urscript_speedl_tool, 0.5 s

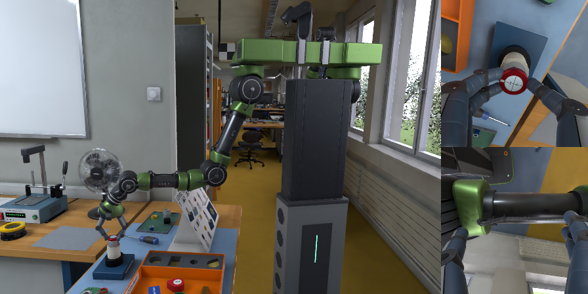R 538 -68 1495, 0 100 0, -18 0 98, 126, tips 0 -75 146, 12 74 147, -12 74 147. L -426 570 1099, 0 100 0, -99 0 -15, 30, tips 0 24 145, 12 -23 146, -12 -23 146. Base. Camera 1558, 0 18 98, 100 -1 0

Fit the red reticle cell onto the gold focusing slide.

speedl(in_tool([0.000, 0.000, 0.000, 0.00, 0.00, 0.00]), a=5) # right
rq_move(0) # right
set_thumb([0.000, 0.000, 0.000]) # right
set_index([0.000, 0.000, 0.000]) # right
set_middle([0.000, 0.000, 0.000]) # right
speedl(in_tool([0.000, 0.002, 0.000, 0.00, 0.00, 0.00]), a=5) # left
rq_move(173) # left
set_thumb([0.000, 0.039, 0.009]) # left
set_index([0.000, -0.036, 0.007]) # left
set_middle([0.000, -0.036, 0.007]) # left
set_base([0.000, 0.000, 0.000])
